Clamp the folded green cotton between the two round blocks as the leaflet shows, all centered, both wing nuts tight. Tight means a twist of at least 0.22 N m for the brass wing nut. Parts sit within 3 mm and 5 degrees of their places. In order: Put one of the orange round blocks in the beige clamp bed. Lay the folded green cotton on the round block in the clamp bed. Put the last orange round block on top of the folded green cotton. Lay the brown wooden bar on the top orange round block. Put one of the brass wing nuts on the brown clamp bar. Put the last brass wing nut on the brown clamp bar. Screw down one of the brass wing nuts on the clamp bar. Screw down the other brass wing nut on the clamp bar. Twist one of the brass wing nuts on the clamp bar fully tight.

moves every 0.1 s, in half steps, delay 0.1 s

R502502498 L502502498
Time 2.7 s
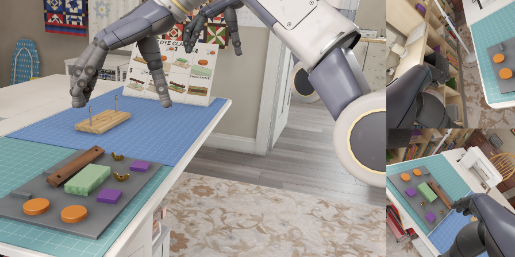C519 R513521462500600500400500493096t515488623i521606624m504606625r487607622l472604602e567531431 L477530373500600500600500507096t515512623i521394624m504394625r487393622l472396602e551526333

B500498499
B501494498
B502487496
B503481493
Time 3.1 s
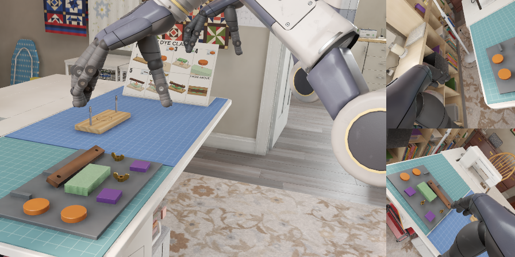C519 R513521465500600500400500494096t515488623i521606624m504606625r487607622l472604602e567531434 L477530376500600500600500506096t515512623i521394624m504394625r487393622l472396602e550526336

B504474490
B505468489
B505463487
B506459485
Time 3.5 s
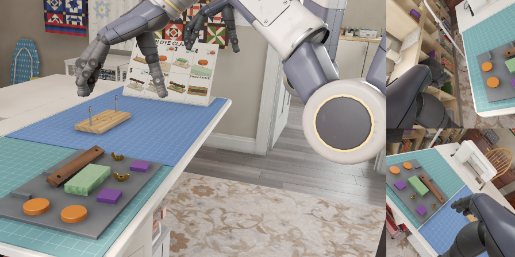C519 R513521482500600500400500497096t515488623i521606624m504606625r487607622l472604602e566531449 L474530394500600500600500503096t515512623i521394624m504394625r487393622l472396602e546526351

B507454483
B507449482
B507446481
B508443479
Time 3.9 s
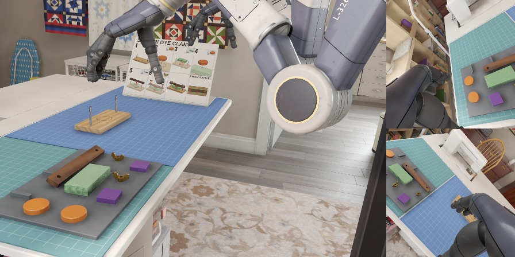C519 R515521508500600500400500503096t515488623i521606624m504606625r487607622l472604602e565531472 L470530422500600500600500497096t515512623i521394624m504394625r487393622l472396602e540526375

B508440478
B509438478
B509437478
B509436477
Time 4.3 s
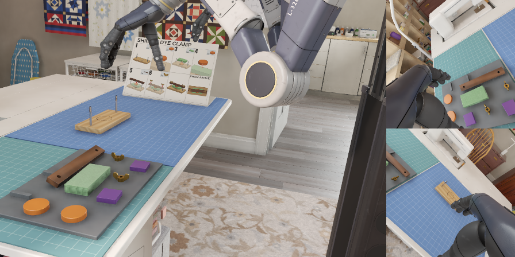C519 R518521540500600500400500510096t515488623i521606624m504606625r487607622l472604602e567531501 L468530458500600500600500490096t515512623i521394624m504394625r487393622l472396602e535526406

B508436477
B508438477
B508439478
B509441479
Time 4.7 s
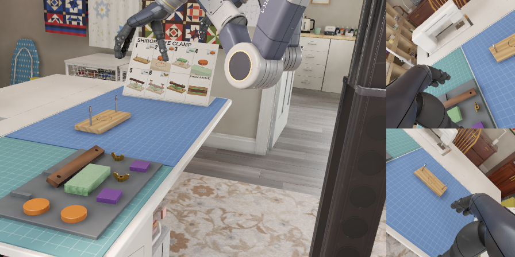C519 R525521573500600500401500517096t515488623i521606624m504606625r487607622l472604602e570531530 L469530495500600500599500483096t515512623i521394624m504394625r487393622l472396602e532526438

B508443480
B508447481
B507450482
B506455483
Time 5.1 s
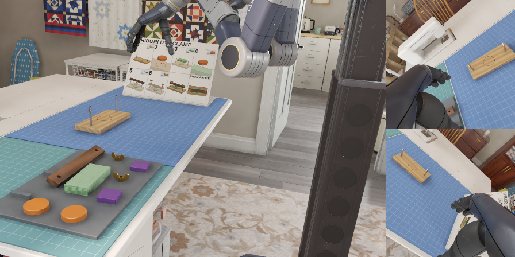C519 R532521601500600500403500522096t515488623i521606624m504606625r487607622l472604602e575531555 L472530526500600500597500478096t515512623i521394624m504394625r487393622l472396602e531526465

B506460485
B505465487
B504470490
B503476492
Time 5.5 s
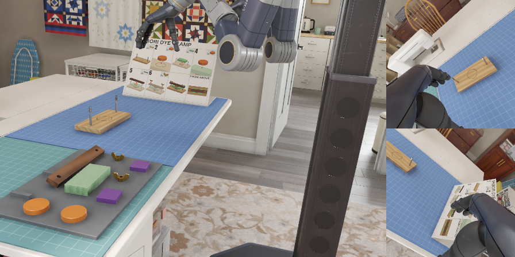C519 R538521619500600500404500526096t515488623i521606624m504606625r487607622l472604602e579531571 L475530546500600500596500474096t515512623i521394624m504394625r487393622l472396602e531526483

B503482494
B502489496
B501495498
hold
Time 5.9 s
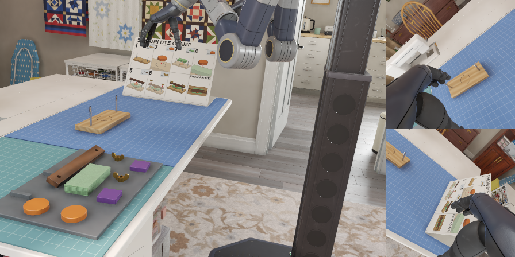C519 R540521625500600500404500528096t515488623i521606624m504606625r487607622l472604602e580531577 L476530553500600500596500472096t515512623i521394624m504394625r487393622l472396602e531526490

hold
hold
hold
hold
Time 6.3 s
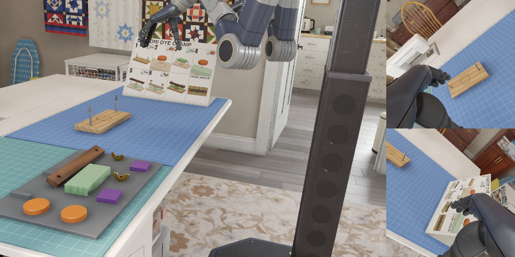C519 R540521624500600500404500528096t515488623i521606624m504606625r487607622l472604602e580531577 L476530553500600500596500472096t515512623i521394624m504394625r487393622l472396602e531526490

hold
hold
hold
R501504496 L501504496
